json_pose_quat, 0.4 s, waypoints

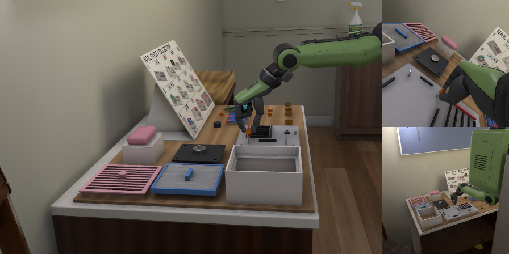R 545 -220 851, 1 0 -100, 99 -17 1, 3, tips 16 33 124, 16 58 125, 6 45 63, -10 43 55. Base. Camera 737 975 1238, -2 -95 -30, -100 4 -6
{"arm": {"position": [0.545, -0.220, 0.851], "rotation": [0.004, 0.764, 0.645, 0.005], "gripper": 0.003, "thumb": [0.016, 0.033, 0.124], "index": [0.016, 0.058, 0.125], "middle": [0.006, 0.045, 0.063], "ring": [-0.010, 0.043, 0.055]}, "base": [0.000, 0.000, 0.000]}

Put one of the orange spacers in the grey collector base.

{"arm": {"position": [0.545, -0.220, 0.842], "gripper": 0.000, "thumb": [0.016, 0.043, 0.121], "index": [0.018, 0.048, 0.122], "ring": [-0.010, 0.042, 0.056]}, "base": [0.000, 0.000, -0.001]}
